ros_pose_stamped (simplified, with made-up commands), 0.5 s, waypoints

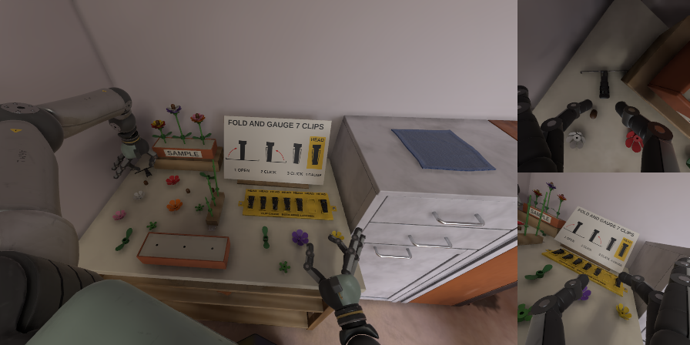R 432 -24 892, 85 53 2, 46 -75 48, 44, tips 0 -32 145, 23 100 131, 0 30 147, -23 103 129. L 519 719 844, 7 18 -98, 82 -57 -5, 33, tips 0 27 145, 23 -102 129, 0 -25 147, -23 -102 129. Base. Head 23 44. Camera 130 34 1416, 66 28 -70, 39 -92 0
right_pose: {position: {x: 0.4323, y: -0.0237, z: 0.8917}, orientation: {x: -0.604, y: -0.354, z: -0.713, w: 0.024}}
right_gripper: {position: 0.0437}
right_thumb: {thumb_x: 0.0000, thumb_y: -0.0316, thumb_z: 0.1450}
right_index: {index_x: 0.0230, index_y: 0.1004, index_z: 0.1311}
right_middle: {middle_x: 0.0000, middle_y: 0.0298, middle_z: 0.1465}
right_ring: {ring_x: -0.0230, ring_y: 0.1027, ring_z: 0.1292}
left_pose: {position: {x: 0.5185, y: 0.7190, z: 0.8442}, orientation: {x: -0.884, y: -0.458, z: -0.071, w: 0.064}}
left_gripper: {position: 0.0335}
left_thumb: {thumb_x: 0.0000, thumb_y: 0.0265, thumb_z: 0.1449}
left_index: {index_x: 0.0230, index_y: -0.1024, index_z: 0.1292}
left_middle: {middle_x: 0.0000, middle_y: -0.0246, middle_z: 0.1468}
left_ring: {ring_x: -0.0230, ring_y: -0.1025, ring_z: 0.1292}
base: {forward: 0.0000, left: 0.0000, turn_left: 0.000}
head: {pan: 0.400, tilt: 0.771}

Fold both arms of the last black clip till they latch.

right_pose: {position: {x: 0.4317, y: -0.0238, z: 0.8921}, orientation: {x: -0.604, y: -0.353, z: -0.714, w: 0.024}}
right_gripper: {position: 0.0441}
right_thumb: {thumb_x: 0.0000, thumb_y: -0.0316, thumb_z: 0.1451}
right_index: {index_x: 0.0230, index_y: 0.1035, index_z: 0.1281}
right_middle: {middle_x: 0.0000, middle_y: 0.0293, middle_z: 0.1466}
right_ring: {ring_x: -0.0230, ring_y: 0.1024, ring_z: 0.1297}
left_pose: {position: {x: 0.5208, y: 0.7197, z: 0.8337}, orientation: {x: -0.886, y: -0.453, z: -0.071, w: 0.073}}
left_gripper: {position: 0.0334}
left_thumb: {thumb_x: 0.0000, thumb_y: 0.0265, thumb_z: 0.1450}
left_index: {index_x: 0.0230, index_y: -0.1031, index_z: 0.1294}
left_middle: {middle_x: 0.0000, middle_y: -0.0248, middle_z: 0.1469}
left_ring: {ring_x: -0.0230, ring_y: -0.1023, ring_z: 0.1295}
